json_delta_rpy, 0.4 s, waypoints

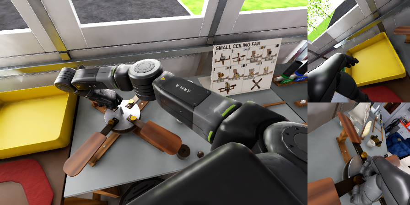R 499 -36 111, 0 0 -100, -36 -93 0, 21, tips 17 21 107, 17 72 108, 6 43 72, -10 41 63, -22 40 57. L 447 352 324, 0 0 -100, -100 0 0, 96, tips 15 12 123, 21 -106 124, 4 -106 125, -13 -107 122, -28 -104 102. Base. Head -28 52. Camera 61 -32 645, 54 -29 -79, -47 -88 1

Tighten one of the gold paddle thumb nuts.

{"right": {"position": {"x": 0.6, "y": -1.8, "z": -0.8}, "rotation": {"roll": -0.1, "pitch": 0.0, "yaw": 53.1}, "grip": 0.21, "thumb": {"thumb_x": 0.0, "thumb_y": 0.5, "thumb_z": -0.1}, "index": {"index_x": 0.0, "index_y": 0.1, "index_z": 0.0}, "middle": {"middle_x": 0.0, "middle_y": 0.1, "middle_z": 1.4}, "ring": {"ring_x": 0.0, "ring_y": -0.2, "ring_z": 2.3}, "little": {"little_x": 0.3, "little_y": -0.2, "little_z": 1.5}}, "left": {"position": {"x": 0.0, "y": -0.3, "z": 0.1}, "rotation": {"roll": 0.1, "pitch": 0.0, "yaw": 0.0}}, "base": {"forward": 0.2, "left": 0.1, "turn_left": 0.0}, "head": {"pan": 0.1, "tilt": -0.1}}
